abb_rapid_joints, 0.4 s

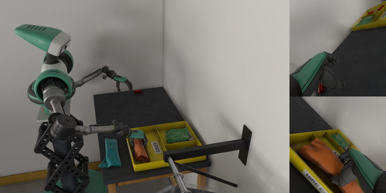R joints 31 77 -61 111 23 -25 54, 468 -307 42, 21 2 -98, 95 24 21, 33, tips 19 12 124, 21 64 125, 4 57 127, -13 55 123, -28 56 109. L joints -3 26 11 120 45 -68 -17, 462 271 122, 22 -9 -97, -90 37 -23, 66, tips 15 -6 124, 21 -88 125, 4 -88 125, -12 -88 122, -27 -90 109. Torso joints 345. Base. Camera 246 -1619 1069, 17 87 -47, 98 -20 -3
T_ROB_R: MoveAbsJ [31.1,77.3,-61.1,111.1,22.8,-25.4,54.0], vmax, fine, tool0;
T_ROB_R: g_MoveTo 33.4;
T_ROB_R: Set_thumb [18.8,12.1,124.4];
T_ROB_R: Set_index [20.8,64.3,125.1];
T_ROB_R: Set_middle [4.1,56.7,127.3];
T_ROB_R: Set_ring [-13.4,55.5,123.3];
T_ROB_R: Set_little [-28.4,55.9,109.3];
T_ROB_L: MoveAbsJ [-3.3,26.0,10.6,120.1,44.6,-67.5,-17.3], vmax, fine, tool0;
T_ROB_L: g_MoveTo 66.4;
T_ROB_L: Set_thumb [14.9,-6.2,124.4];
T_ROB_L: Set_index [21.2,-87.5,125.2];
T_ROB_L: Set_middle [3.8,-87.7,125.0];
T_ROB_L: Set_ring [-12.5,-87.9,121.7];
T_ROB_L: Set_little [-27.4,-89.9,109.0];
Set_torso [345.2];
Set_base [0.0,0.0,0.0];

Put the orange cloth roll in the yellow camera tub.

T_ROB_R: MoveAbsJ [36.0,76.4,-64.4,109.7,37.3,-29.4,42.4], vmax, fine, tool0;
T_ROB_R: g_MoveTo 18.8;
T_ROB_R: Set_thumb [16.3,36.0,121.3];
T_ROB_R: Set_index [20.6,55.4,122.7];
T_ROB_R: Set_middle [4.7,46.5,122.6];
T_ROB_R: Set_ring [-12.5,50.0,121.3];
T_ROB_R: Set_little [-27.0,54.9,109.4];
T_ROB_L: MoveAbsJ [-3.4,26.0,10.7,120.2,44.7,-67.5,-17.3], vmax, fine, tool0;
T_ROB_L: g_MoveTo 66.6;
T_ROB_L: Set_thumb [14.9,-5.9,124.4];
T_ROB_L: Set_index [21.3,-87.4,125.1];
T_ROB_L: Set_ring [-12.5,-88.0,121.7];
Set_base [-0.1,0.2,0.0];
